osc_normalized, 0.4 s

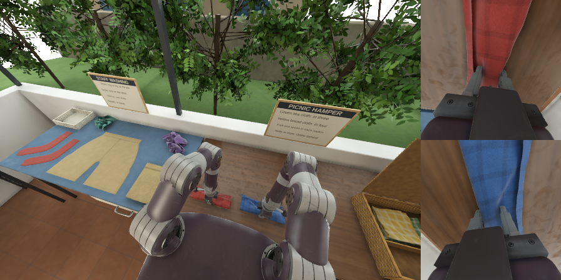R 337 -220 17, 1 0 -100, 100 -3 1, 41. L 332 105 16, 0 0 -100, -100 3 0, 39. Base. Head 15 48. Camera 19 20 956, 64 17 -75, 26 -97 0

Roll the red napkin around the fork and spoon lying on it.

[0.001, -0.001, -0.005, -0.007, 0.007, 0.001, 0.20, 0.000, -0.002, -0.002, 0.002, -0.006, 0.000, 0.17, 0.000, 0.000, 0.000, 0.000, 0.000]
